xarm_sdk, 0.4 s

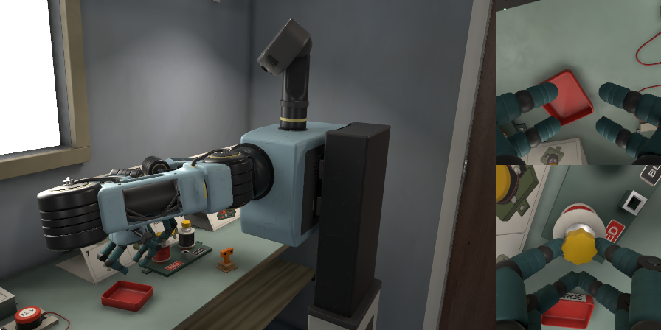R 481 21 99, -1 0 -100, -89 -46 1, 22, tips 19 -18 129, 19 20 131, -19 4 126, -19 -6 126. L 352 242 131, 0 0 -100, 23 97 0, 32, tips 19 24 109, 19 -24 109, -19 -24 110, -19 24 109. Base. Camera -341 834 622, 51 -82 -24, -85 -53 3
right.set_servo_cartesian([480.9, 20.6, 99.2, 179.7, 0.1, -62.9])
right.set_gripper_position(168)
right.move_thumb(18.7, -18.2, 129.5)
right.move_index(18.6, 20.1, 130.5)
right.move_middle(-18.6, 4.2, 125.7)
right.move_ring(-18.6, -5.7, 125.7)
left.set_servo_cartesian([351.9, 242.4, 131.2, 179.7, 0.0, 166.7])
left.set_gripper_position(243)
left.move_thumb(18.5, 24.0, 109.3)
left.move_index(18.6, -24.2, 109.1)
left.move_middle(-18.6, -24.4, 109.6)
left.move_ring(-18.6, 24.3, 109.2)
base.move(0.0, 0.0, 0.0)

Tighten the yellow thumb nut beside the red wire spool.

right.set_servo_cartesian([499.1, 18.1, 99.6, 179.9, 0.1, -128.6])
right.set_gripper_position(54)
right.move_thumb(19.1, 7.9, 117.2)
right.move_index(18.6, -21.2, 104.5)
right.move_middle(-18.6, -19.7, 108.4)
right.move_ring(-18.6, 18.2, 109.7)
left.set_servo_cartesian([351.2, 242.2, 131.5, 179.7, 0.0, 166.7])
left.set_gripper_position(242)
left.move_thumb(18.5, 23.9, 109.4)
left.move_index(18.6, -24.5, 109.2)
left.move_middle(-18.6, -24.3, 109.7)
left.move_ring(-18.6, 24.5, 109.3)
base.move(-0.1, 0.1, 0.0)
